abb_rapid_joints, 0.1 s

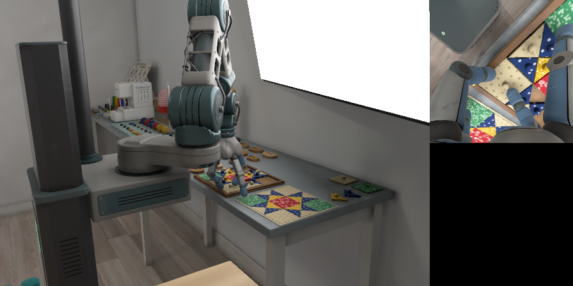R joints 54 -99 23 137 1 19 45, 354 61 32, 3 1 -100, 100 0 3, 32, tips 0 -25 157, 108 0 151, 0 26 157, -97 0 156. Torso joints 569. Base. Camera -245 -963 465, 46 85 -24, 87 -48 -3
MoveAbsJ [53.6,-99.2,22.6,136.8,0.6,18.8,45.2], vmax, fine, tool0;
g_MoveTo 32.1;
Set_thumb [0.0,-25.1,157.1];
Set_index [108.5,0.0,150.6];
Set_middle [0.0,26.0,156.7];
Set_ring [-97.1,0.0,156.1];
Set_torso [569.1];
Set_base [0.0,0.0,0.0];

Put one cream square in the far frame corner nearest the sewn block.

g_MoveTo 35.5;
Set_thumb [0.0,-28.1,157.0];
Set_index [115.5,0.0,145.6];
Set_middle [0.0,26.8,156.6];
Set_ring [-109.1,0.0,149.1];
